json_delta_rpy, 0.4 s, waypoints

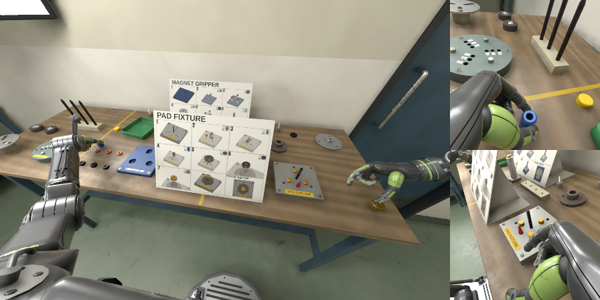R 427 -366 1015, -52 52 -68, 70 71 0, 40, tips 15 9 124, 15 84 125, 7 43 74, -10 40 66, -21 39 59. L 558 745 942, 71 -2 -70, -2 -100 1, 9, tips 15 -28 124, 16 -61 126, 6 -44 70, -10 -40 62, -21 -39 56. Base. Head 10 44. Camera 105 15 1430, 71 13 -69, 17 -98 0

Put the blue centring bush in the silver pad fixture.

{"right": {"position": {"x": -0.4, "y": 0.0, "z": 0.2}, "rotation": {"roll": 0.1, "pitch": 0.0, "yaw": 0.0}, "grip": 0.41, "thumb": {"thumb_x": 0.1, "thumb_y": 0.1, "thumb_z": 0.0}, "index": {"index_x": 0.0, "index_y": -0.3, "index_z": 0.8}, "middle": {"middle_x": 0.0, "middle_y": 0.0, "middle_z": -0.6}, "ring": {"ring_x": 0.0, "ring_y": 0.0, "ring_z": 0.1}, "little": {"little_x": 0.2, "little_y": 0.0, "little_z": 0.0}}, "left": {"position": {"x": -18.2, "y": -36.4, "z": 61.2}, "rotation": {"roll": 0.0, "pitch": 0.1, "yaw": -11.4}, "grip": 0.00, "thumb": {"thumb_x": 1.3, "thumb_y": -12.6, "thumb_z": -3.1}, "index": {"index_x": 1.7, "index_y": 12.0, "index_z": -3.6}, "middle": {"middle_x": 0.1, "middle_y": -0.1, "middle_z": -4.7}, "ring": {"ring_x": 0.1, "ring_y": -0.9, "ring_z": -4.6}, "little": {"little_x": 0.0, "little_y": -0.1, "little_z": -3.2}}, "base": {"forward": 0.0, "left": -0.1, "turn_left": 0.0}}
